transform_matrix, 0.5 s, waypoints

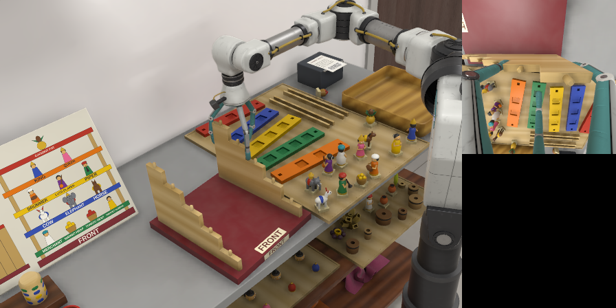R 575 -194 150, 0 0 -100, 59 -81 0, 113, tips 0 -76 199, 63 44 199, -32 18 199. Base. Camera 101 1021 1028, 31 -76 -57, -94 -32 -9
matrix: 0.806 0.591 -0.005 0.575 0.591 -0.806 -0.001 -0.194 -0.004 -0.002 -1.000 0.150; gripper: 0.113; thumb: 0.000 -0.076 0.199; index: 0.063 0.044 0.199; middle: -0.032 0.018 0.199
base: 0.000 0.000 0.000

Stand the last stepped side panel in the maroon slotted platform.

matrix: 0.812 0.584 -0.003 0.577 0.584 -0.812 -0.008 -0.195 -0.006 0.005 -1.000 0.151; gripper: 0.137; thumb: 0.000 -0.087 0.199; index: 0.075 0.047 0.199; middle: -0.049 0.028 0.199
